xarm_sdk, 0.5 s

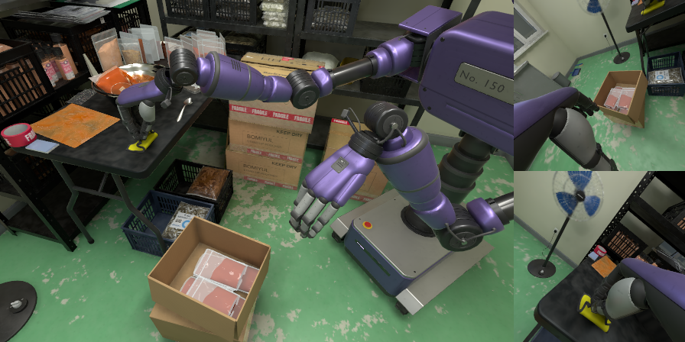R 1160 -647 802, 14 -13 -98, 74 -65 19, 0, tips 25 74 218, 37 91 220, 7 92 221, -22 88 213, -48 92 191. L 737 -79 726, -12 0 -99, -99 0 12, 168, tips 26 19 216, 37 -182 218, 7 -183 219, -22 -184 213, -49 -181 180. Camera 1219 294 1402, -39 -63 -68, -86 50 3
right.set_servo_cartesian([1160.4, -646.5, 802.1, 169.2, 0.2, 48.8])
right.set_gripper_position(0)
right.move_thumb(25.3, 74.4, 218.4)
right.move_index(36.8, 91.1, 219.7)
right.move_middle(7.0, 91.8, 220.7)
right.move_ring(-21.9, 87.9, 213.0)
right.move_little(-48.3, 91.6, 190.9)
left.set_servo_cartesian([737.2, -79.3, 726.0, 173.3, -0.1, -90.0])
left.set_gripper_position(850)
left.move_thumb(26.3, 18.5, 216.2)
left.move_index(36.8, -182.4, 218.3)
left.move_middle(7.0, -183.0, 219.2)
left.move_ring(-21.9, -184.0, 212.7)
left.move_little(-49.1, -180.8, 180.0)

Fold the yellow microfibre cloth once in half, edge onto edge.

right.set_servo_cartesian([1174.8, -656.6, 792.2, 166.3, 0.0, 49.9])
right.move_thumb(28.4, 100.1, 209.2)
right.move_index(35.1, 77.9, 214.6)
right.move_middle(7.8, 82.4, 216.5)
right.move_ring(-21.9, 88.6, 213.0)
left.set_servo_cartesian([737.2, -79.3, 725.8, 173.3, 0.0, -90.0])
